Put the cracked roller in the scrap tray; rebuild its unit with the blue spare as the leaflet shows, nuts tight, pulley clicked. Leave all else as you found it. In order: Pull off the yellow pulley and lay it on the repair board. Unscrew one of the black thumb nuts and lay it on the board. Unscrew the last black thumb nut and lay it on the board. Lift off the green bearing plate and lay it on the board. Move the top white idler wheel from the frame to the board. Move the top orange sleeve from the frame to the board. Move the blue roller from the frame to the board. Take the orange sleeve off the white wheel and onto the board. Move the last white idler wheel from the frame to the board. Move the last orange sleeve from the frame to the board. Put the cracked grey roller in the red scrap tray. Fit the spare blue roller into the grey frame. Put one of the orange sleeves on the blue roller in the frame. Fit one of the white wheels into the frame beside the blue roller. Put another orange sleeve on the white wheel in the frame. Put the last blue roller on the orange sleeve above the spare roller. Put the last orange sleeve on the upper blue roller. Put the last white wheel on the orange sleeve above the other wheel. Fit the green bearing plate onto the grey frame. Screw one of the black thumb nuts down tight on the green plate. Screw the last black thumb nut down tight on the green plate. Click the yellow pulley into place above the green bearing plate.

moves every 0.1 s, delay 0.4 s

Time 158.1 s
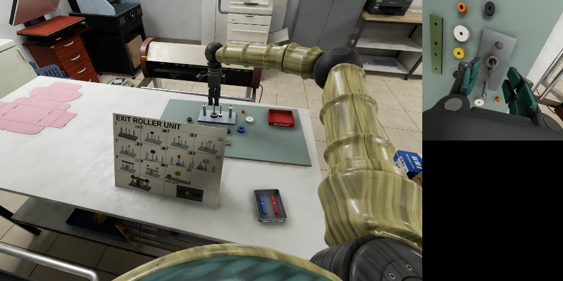C546 R503648463500600500516500599055e583567376 E476546

R500536500
R500533500
R500528499
R499519499
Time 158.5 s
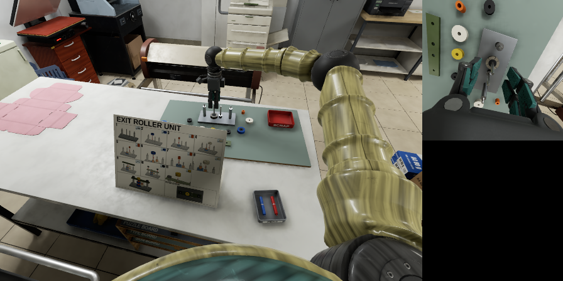C546 R503654463500600500516500599055e582570377 E476546

R499512499
R499506499
hold
hold
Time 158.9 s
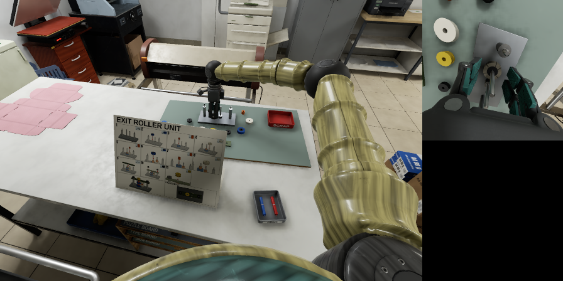C546 R503669463500600500516500599055e580577378 E476546

hold
hold
R499499499500500500460
R500499499500500500460
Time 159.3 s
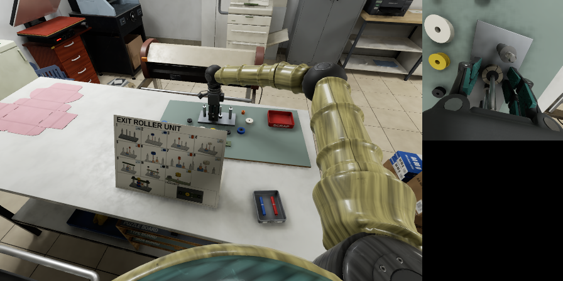C546 R503673463500600500516500599055e580578378 E476546

R500499499500500500460
R500499500500500500461
R499500500
hold
R499494499
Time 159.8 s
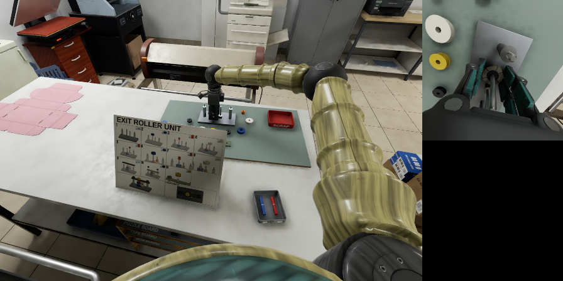C546 R503673463500600500516500599037e580578378 E476546

R499485499
R500473499
R500464499
R499458500
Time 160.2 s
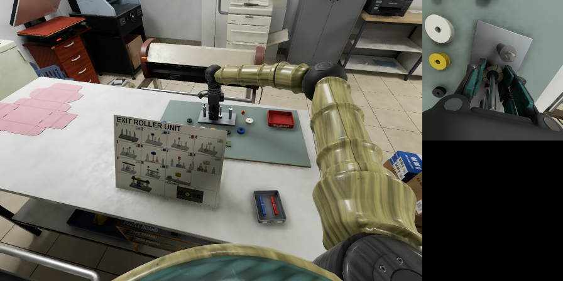C546 R503673463500600500516500599036e580578378 E476546

R500458500
R509464499500505500500
R524476498500515500500
R539487497499521500500
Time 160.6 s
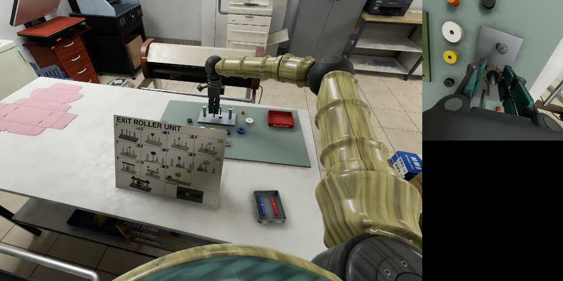C546 R503660463500600500516500599036e582573377 E476546

R548495497499523500500
R551499497500523500500e537502485
R551499496500523500500
R551499496500523500500
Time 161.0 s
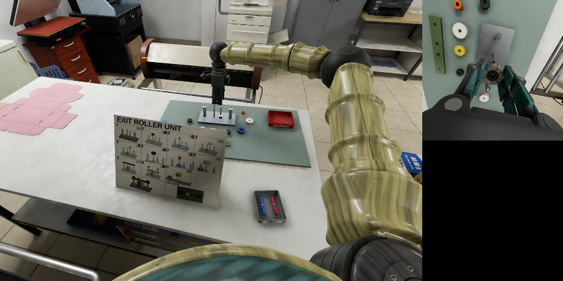C546 R510647463500600501530499595036e588566375 E476546

R551499496500523499500
R551499496500522499500
R551499496499522500500
R551499496499523500500
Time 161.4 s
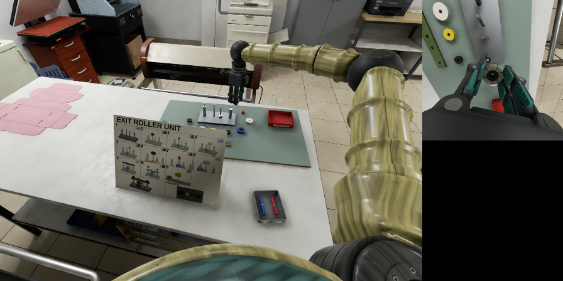C546 R533646461500600500561500579036e603566368 E476546

R551499496500523500500
R551499496500523499500
R551499496500523499500e524507482
R550502497500523500500
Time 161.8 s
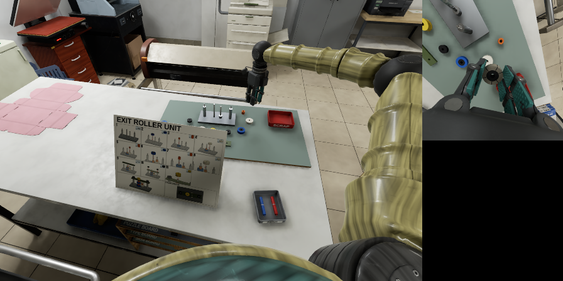C546 R555646459500600500585500553036e617566360 E476546

R549507497500524500500
R537517498500524499500
R519531498500521499500
R504535499500514499500
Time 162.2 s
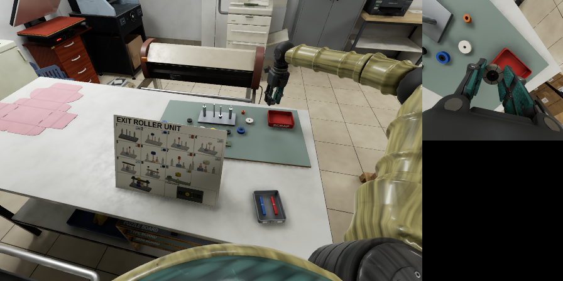C546 R578646457500600500598500520036e629567352 E476546

R498526499
R496513498501501500500
R497505497
R497501497
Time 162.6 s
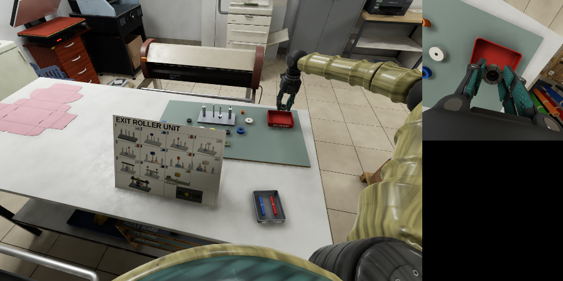C546 R591657456500600499599500487036e632571347 E476546

hold
hold
hold
hold
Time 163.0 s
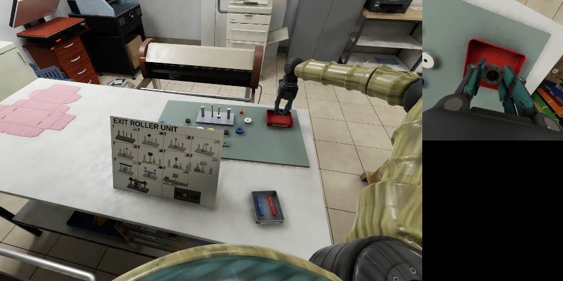C546 R588663455500600500599500485036e629572346 E476546

hold
hold
R497500498
hold
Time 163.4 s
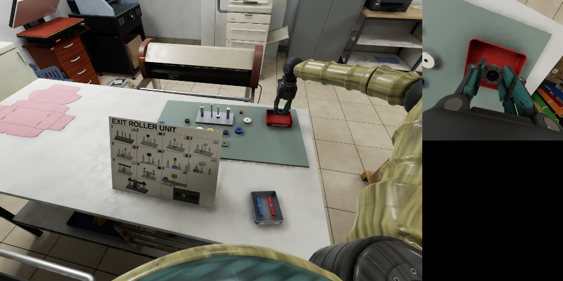C546 R587663454500600500599500485036e628572345 E476546

hold
hold
hold
R503512500
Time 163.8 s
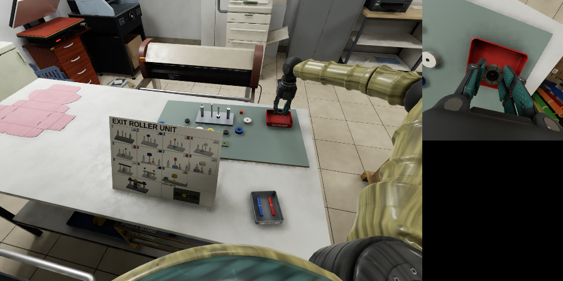C546 R586663454500600500599500485036e628572345 E476546

R506524500
R505527500
R503523500
R502517499
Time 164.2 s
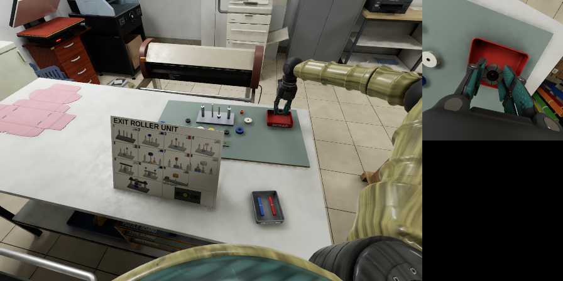C546 R588663455500600500599500485036e630572346 E476546

R501512499
R501506500
hold
hold
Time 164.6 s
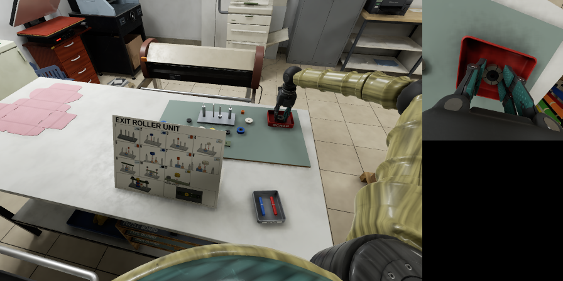C546 R591673456500600500599500485036e631575349 E476546

R501503500500500500519
hold
hold
hold
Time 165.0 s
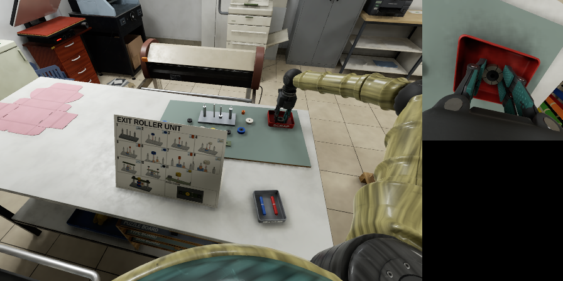C546 R593675457500600500599500485036e631576350 E476546

R498497499
R498491499
R498483500
R499477499
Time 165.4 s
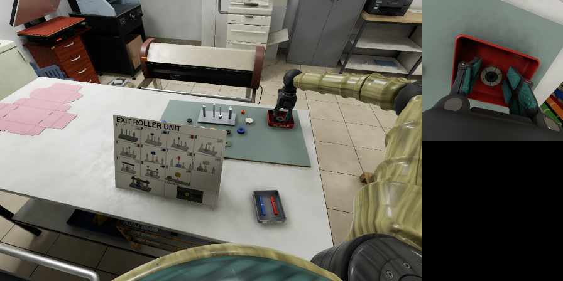C546 R593676456500600500599500485055e631576350 E476546

R495471498500497500500
R488462499500491500500
R476459498500486499500
R463464497500483499500e493492506
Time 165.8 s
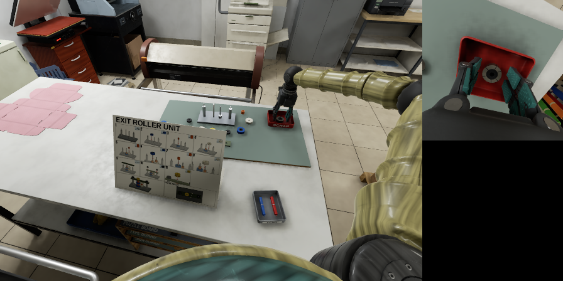C546 R592671456500600500599500485055e631575349 E476546

R451473496500483500500e487495512
R446482496499484500500e483496514
R444489496499485500500
R443494495500486500500
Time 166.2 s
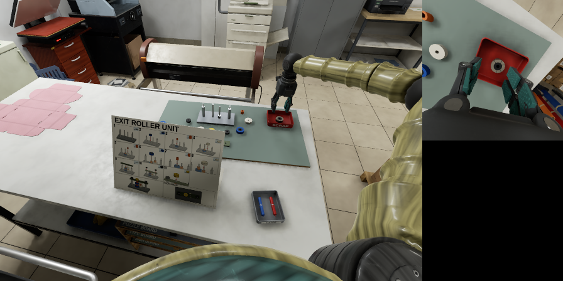C546 R584656455500600501600500500055e630570347 E476546

R444496495500486500500
R445499496500486500500
R446501497500487500500
R447502497500488500500
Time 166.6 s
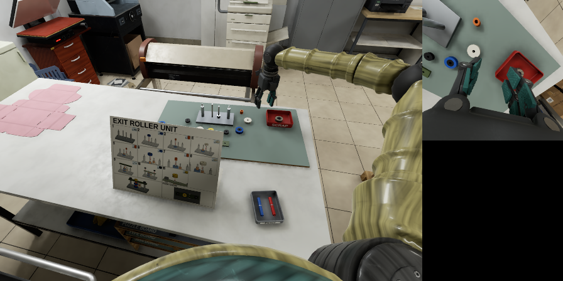C546 R560649453500600500597500524055e622567352 E476546

R449502497500487501500e474504516
R450502498500487501500
R452502499500487501500
R450501498500487501500
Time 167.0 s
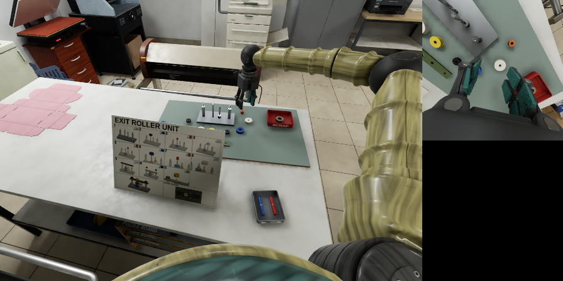C546 R538648453501600500590499543055e613565361 E476546

R445499496500487500500
R443498495500487500500
R444498495500487500500
R446499496501487500500
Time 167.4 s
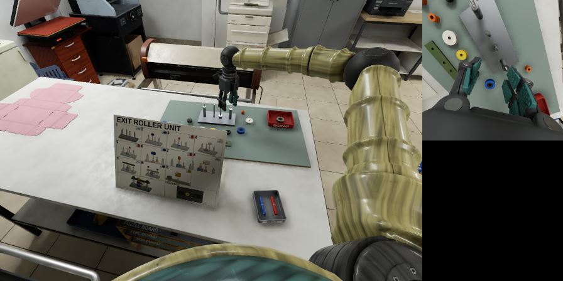C546 R516649453500600500580500560055e600565369 E476546

R447500498501487500500e460505511
R447501498500488501500
R446500497500488501500
R445498496501487500500
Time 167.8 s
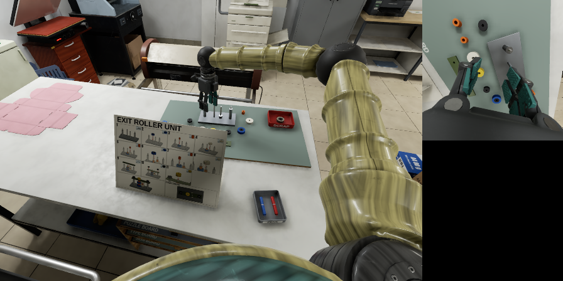C546 R493648452501600500566500575055e585564376 E476546

R446499495501487500500
R446500496500487500500
R447502497500487500500
R446503497501486500500
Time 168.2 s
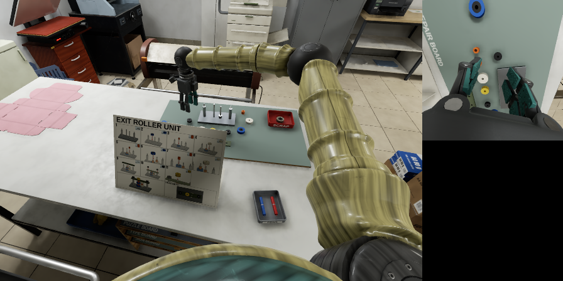C546 R469649451500600500550500586055e566566380 E476546

R456512497501486501500
R472528498501488501500
R489535500501491500500
R498529501
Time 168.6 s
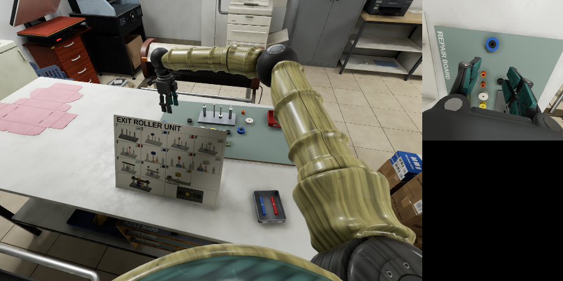C546 R445649450501600499532500595055e544568382 E476546

R501518500
R500509499500500501500
R500503499
hold
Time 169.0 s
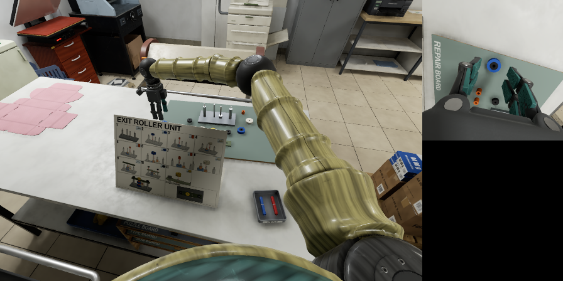C546 R435660450501600500516500599055e530575382 E476546

hold
hold
hold
hold
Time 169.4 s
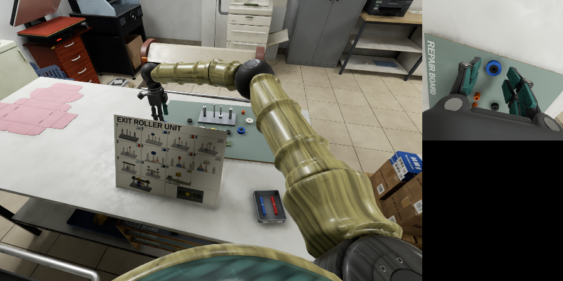C546 R435664450500600500516500599055e530578382 E476546

hold
R502500500
hold
R501499500
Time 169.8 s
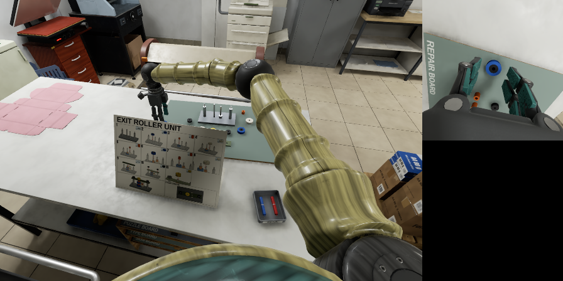C546 R435664450500600500516500599055e530578382 E476546

hold
hold
R500508501500500500510
R501517502
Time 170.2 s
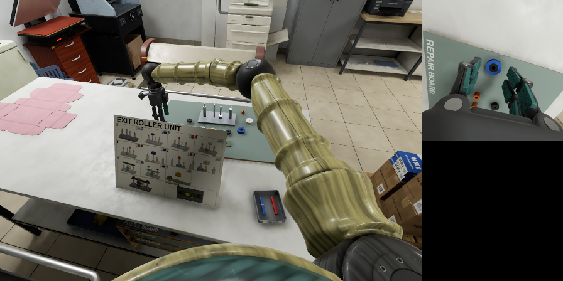C546 R435664450500600500516500599055e530578382 E476546

R501522502
R500521501
R500516499
R500510499
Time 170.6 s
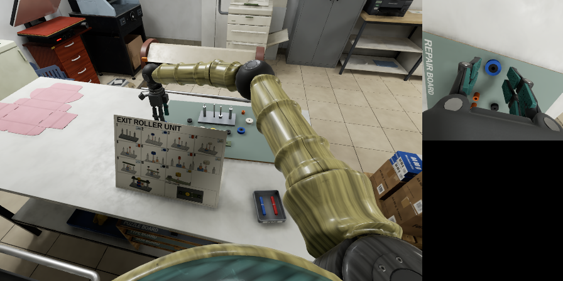C546 R436667451500600500516500599061e530578382 E476546

hold
hold
hold
R500500499500500500460
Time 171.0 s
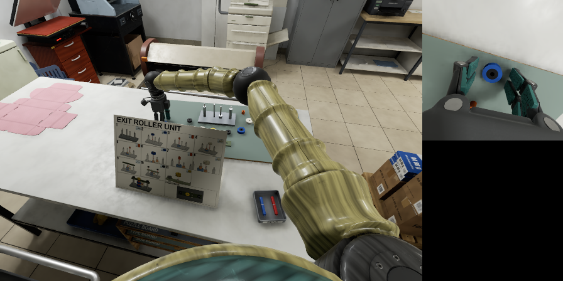C546 R436675451500600500516500599065e528583382 E476546

R500500499500500500460
R500500500500500500460
R500500500500500500460
R500501500500500500490
R499500500500500500490
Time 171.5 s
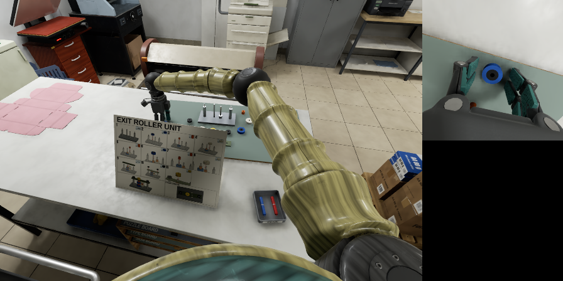C546 R436675451500600500516500599063e528584382 E476546

R499497500500500500490
R499491499
R500484499
R500479500
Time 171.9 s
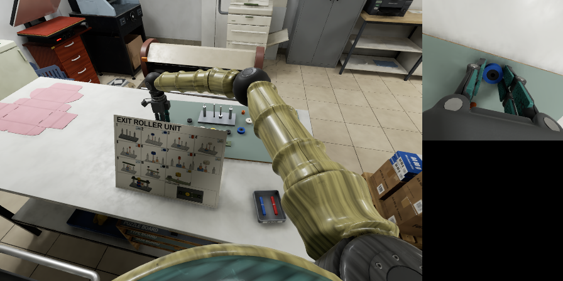C546 R436675451500600500516500599036e528584382 E476546

R503471501
R507463501
R516460503
R528463505
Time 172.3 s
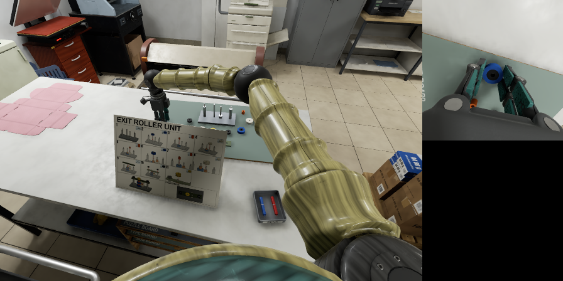C546 R436671451500600500516500599036e529582382 E476546

R539471507
R545480509
R548487510e540494499
R549493509e540498498
